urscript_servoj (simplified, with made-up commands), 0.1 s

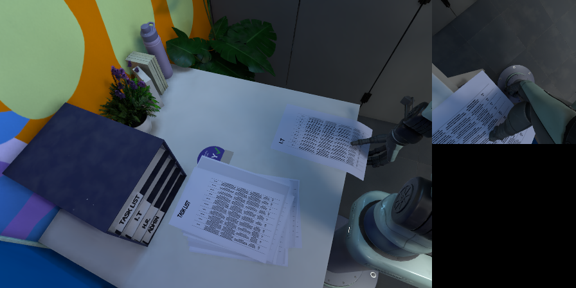R joints 99 27 12 139 21 18 61, 113 -267 730, 74 14 -66, -64 -12 -76, 94, tips 15 -3 126, 21 106 124, 4 106 125, -13 107 122, -28 104 102. Camera 326 274 1569, 30 -40 -86, -91 -39 -13
servoj([1.7337, 0.4789, 0.2140, 2.4186, 0.3724, 0.3068, 1.0584])
rq_move(6)
set_thumb([0.015, -0.003, 0.126])
set_index([0.021, 0.106, 0.124])
set_middle([0.004, 0.106, 0.125])
set_ring([-0.013, 0.107, 0.122])
set_little([-0.028, 0.104, 0.102])

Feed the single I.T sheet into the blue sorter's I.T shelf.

servoj([2.0608, 0.5728, 0.4132, 2.3976, 0.4859, 0.3708, 0.8035])
rq_move(0)
set_thumb([0.015, -0.011, 0.123])
